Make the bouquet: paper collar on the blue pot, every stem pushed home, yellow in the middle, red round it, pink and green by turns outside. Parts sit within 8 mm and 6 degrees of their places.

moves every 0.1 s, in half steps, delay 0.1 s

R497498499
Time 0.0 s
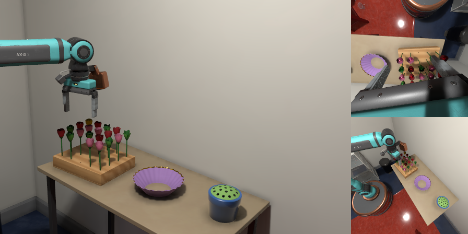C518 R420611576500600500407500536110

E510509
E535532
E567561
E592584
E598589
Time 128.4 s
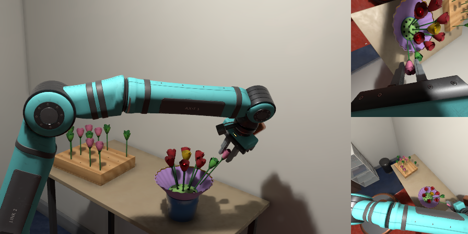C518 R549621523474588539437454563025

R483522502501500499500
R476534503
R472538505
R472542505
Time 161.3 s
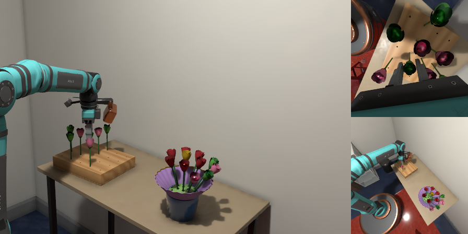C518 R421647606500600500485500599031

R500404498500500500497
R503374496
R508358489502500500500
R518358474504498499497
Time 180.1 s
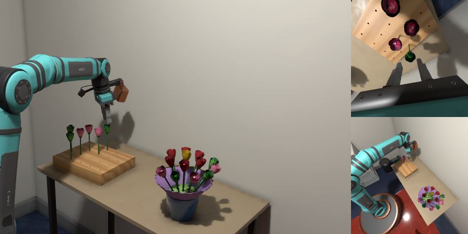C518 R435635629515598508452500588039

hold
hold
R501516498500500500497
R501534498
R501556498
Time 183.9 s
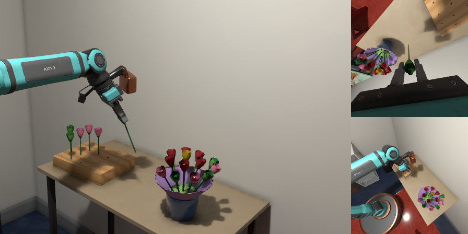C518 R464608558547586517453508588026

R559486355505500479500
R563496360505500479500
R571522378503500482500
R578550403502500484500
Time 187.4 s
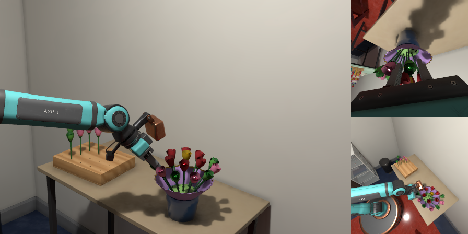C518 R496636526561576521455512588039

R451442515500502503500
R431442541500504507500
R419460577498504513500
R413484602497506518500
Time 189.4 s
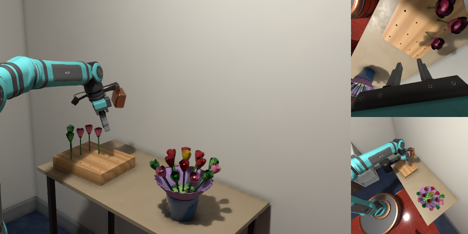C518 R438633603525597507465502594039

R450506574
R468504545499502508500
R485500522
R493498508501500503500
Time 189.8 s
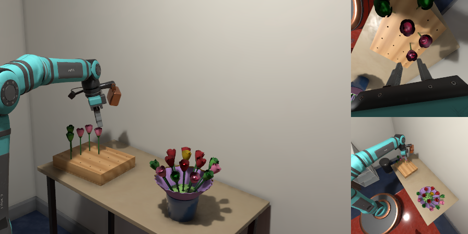C518 R429635616518598505468501595039

hold
hold
R501498498
hold
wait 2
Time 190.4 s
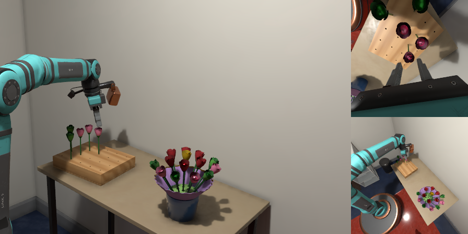C518 R428635618516598506468500595039

R499516497500500500497
R501534498
R501554498
R501562498
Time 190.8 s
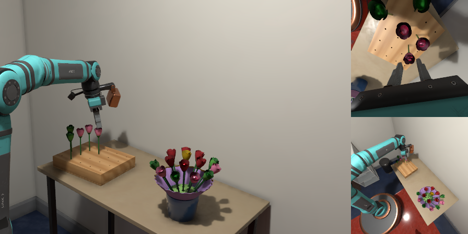C518 R428638617516598506468500595036

R499554497
R499538497
hold
hold
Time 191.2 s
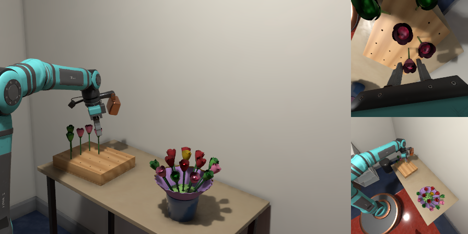C518 R428646617516598505468500595036

R501500498
R501498498500500500497
hold
hold
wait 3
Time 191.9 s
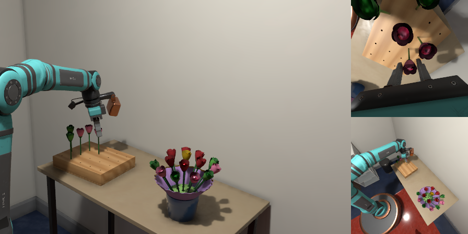C518 R428646617516598505468500595036

R501498498500500500497
hold
R501494498
R499474497500500500497
R499446497
R499408497
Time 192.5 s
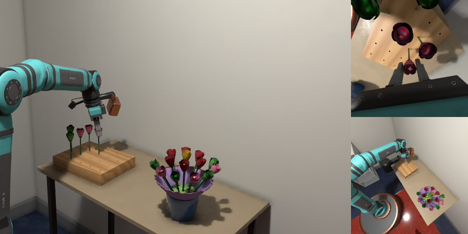C518 R429646617516599505468500595031

R501378498
R506360491501500498497
R513358479499498497500
R534384447495494491500
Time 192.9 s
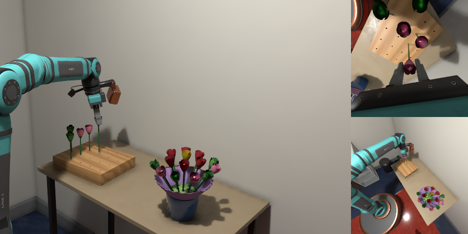C518 R429631617517598505468500595030

R554414414493488484500
R573446387491486479497
R581464374489484476500
R585472370488484474500
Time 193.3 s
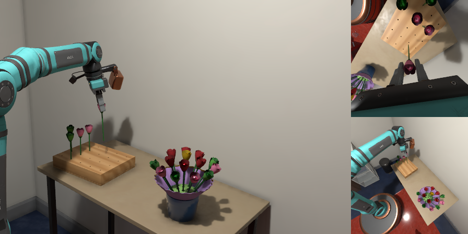C518 R435616608522597504463505593028

R587476369487484476500
R588476368486482475497
R586476367487482474500
R586476367488482474500
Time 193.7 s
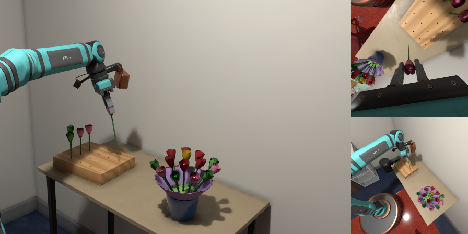C518 R448612588534594500457515589027

R585476369487484475500
R585476369488484475500
R586478370488484475500
R587486371489484475497
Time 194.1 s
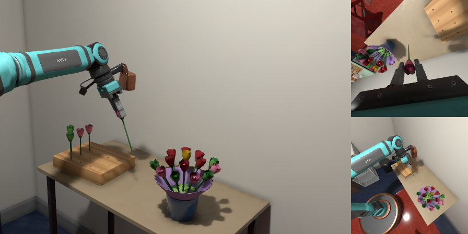C518 R461608569546589498452526583026

R590498375488484476500
R594524388489486478500
R593552403491488482500
R583572429
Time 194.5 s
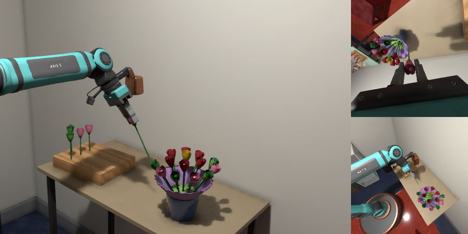C518 R475607550556583498449537578026

R568578451497496492500
R545562474
R526542486
R512520492
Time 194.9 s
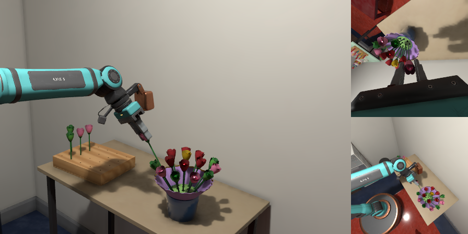C518 R486618541560580498448541575025

R504508496
hold
hold
hold
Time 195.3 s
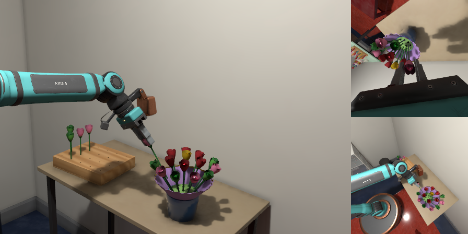C518 R488621540561579498448542575025

R507510498
R514522497497502500500
R521534495
R524538495
R524540495
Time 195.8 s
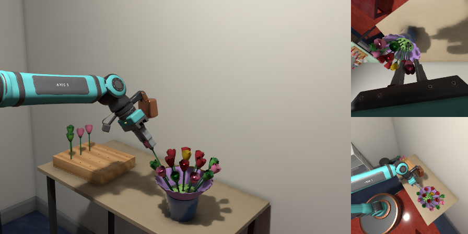C518 R489624540561579497449542575025

R524542492
R524546492
R525546490
R521538492
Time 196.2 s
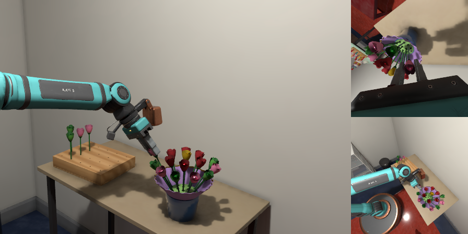C518 R493631539561579496449543575025

R514526494
R507514495
hold
hold
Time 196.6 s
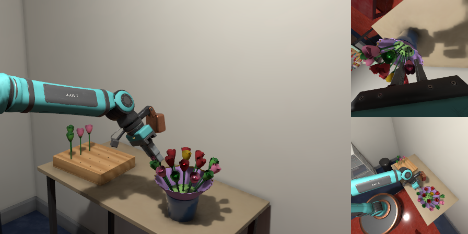C518 R496636538561579496449543575025

hold
R500498500499500501514
hold
hold
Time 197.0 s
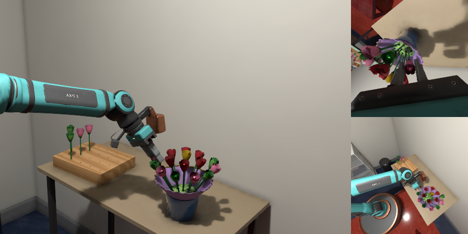C518 R496636538560580496449543575037

R499498499
R493486499
R482468502
R461450513501500501500
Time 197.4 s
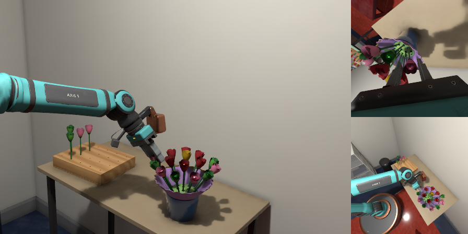C518 R496636538560580495449543574039

R435440527502498504500
R412448547503496508500
R393468565504496514500
R381490576505494518500
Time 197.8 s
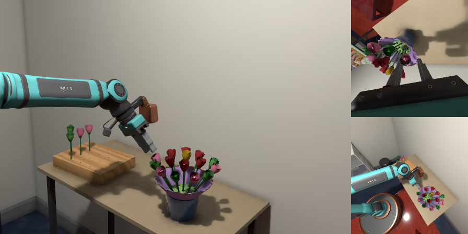C518 R487628543558581497447541574039

R376506584505494521500
R374512587506492522500
R373512586505492524500
R373512586504492524500
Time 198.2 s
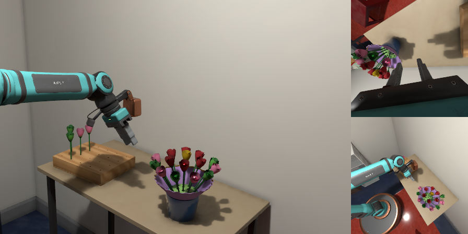C518 R469628556550586501441534573039

R374512585504492524500
R373512587505494523500
R372512588506492524500
R372512589506494524500
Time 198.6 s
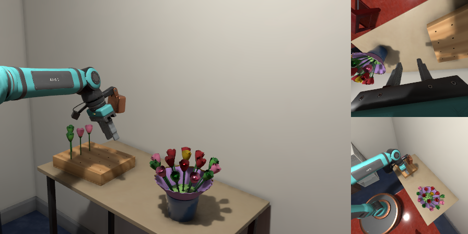C518 R450630569540592504435525572039

R373512586506492524500
R373514587504492523500
R373512586506492522500
R372512587507492523500
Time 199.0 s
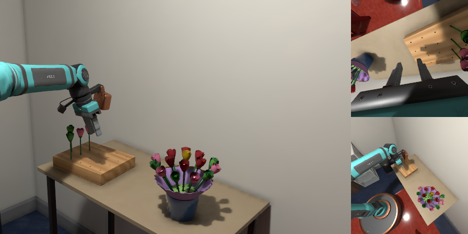C518 R431632582529595508430516569039

R372512588507494523500
R379510583506494523500
R392510573504494520500
R415506557504494517500
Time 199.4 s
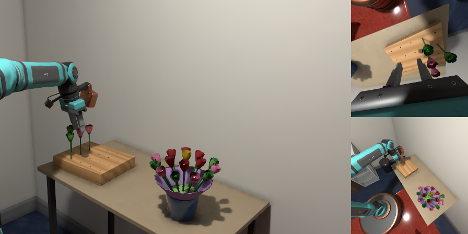C518 R412634595518598511426506567039

R443504538
R466502522
hold
hold
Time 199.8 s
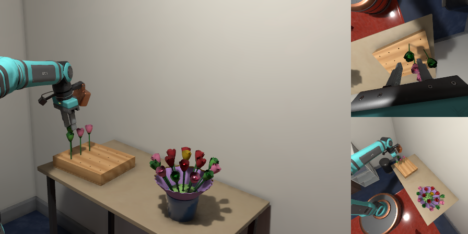C518 R403635601512598513425501566039

hold
hold
R500516497500500500497
R500536497
R500556497
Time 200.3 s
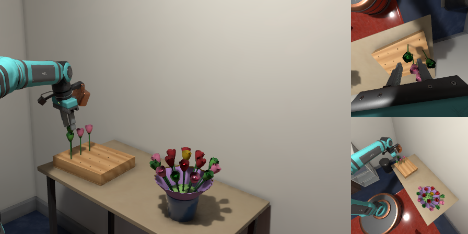C518 R402635602511598513425500566036

R502564499501500502500
R500554497
R502538499
R500520497
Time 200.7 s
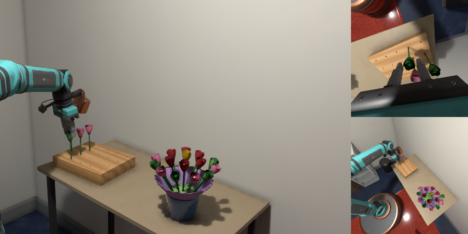C518 R403644602511599513425500566036

hold
hold
R499498498500500500497
R499498498
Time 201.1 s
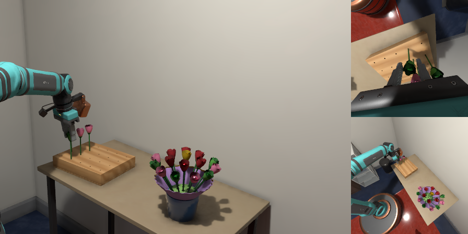C518 R403647602511599513425500566036

R499498498500500500497
hold
R500494497500500500497
R500472497
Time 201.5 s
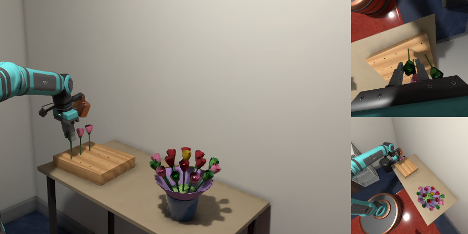C518 R402647602511599513425500566031

R500442497
R502402499500500500497
R503372498
R512356493499500498500
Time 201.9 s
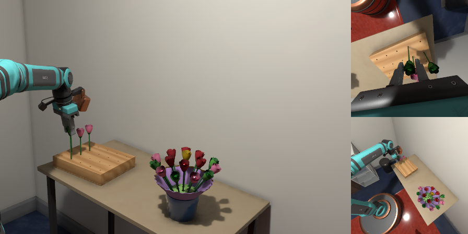C518 R403638602511599513425500566029

R529358485496498495497
R565386466491496492500
R601420451486494488500
R629450438482494486500
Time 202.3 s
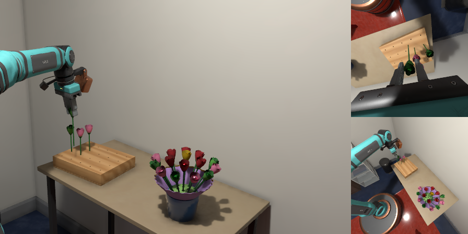C518 R408618599513599511424503565028

R642468432481492485497
R647474429480492483500
R648478427478492481500
R649478426479492481500
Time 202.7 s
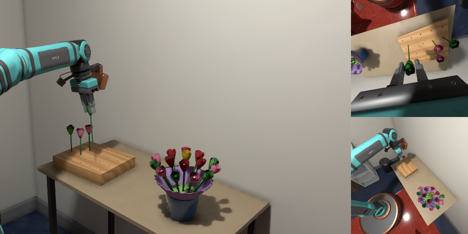C518 R429613590520598502422515561027

R650478427479492481500
R649478427477492482497
R650478429478492481500
R650478429478492481500
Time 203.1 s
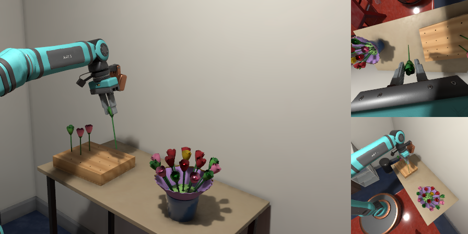C518 R451610579529595492422528555026

R649478429478492481500
R648484427479492482500
R645498426479492482500
R636524424483492484500
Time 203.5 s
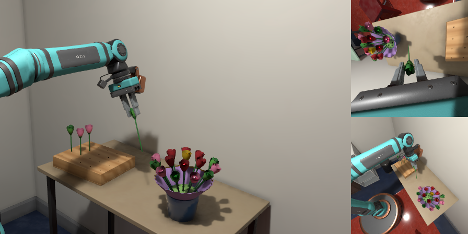C518 R473607569537591484422541548026

R623552425486494488500
R597572432491496492497
R572580444
R545566461
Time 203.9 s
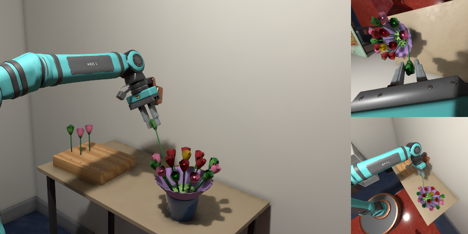C518 R492614558543588478424548543025

R525544475498498496500
hold
hold
hold
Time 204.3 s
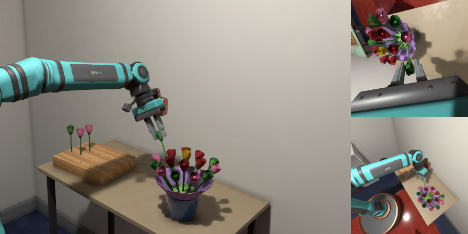C518 R496621554544587478424550542025

hold
hold
R503510494
R508522489
R512534484
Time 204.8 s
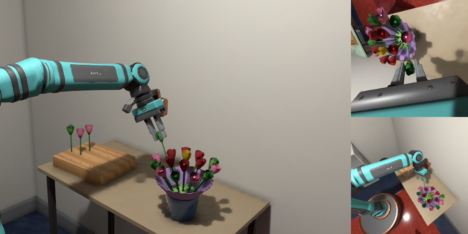C518 R496622554545587478424550542025

R514538483
R516542483
R515542481
R516544480
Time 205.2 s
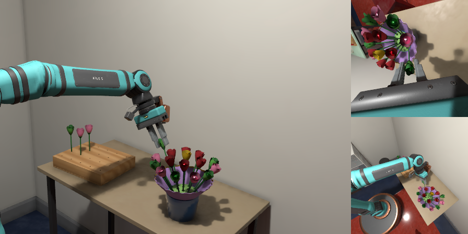C518 R499628552545587478424550542025

R515544478
R513536482
R509526486
R505514493
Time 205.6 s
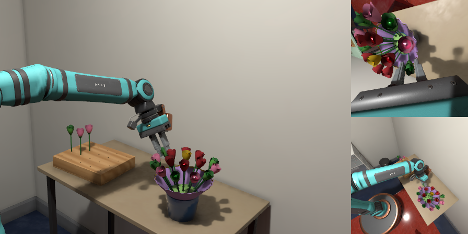C518 R501635549545587478424550542025

hold
hold
hold
R499498498500500500514
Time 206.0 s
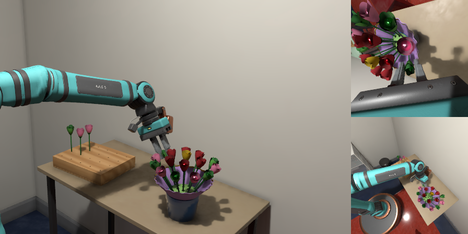C518 R502636548545587478424550542025

hold
hold
hold
R496494500
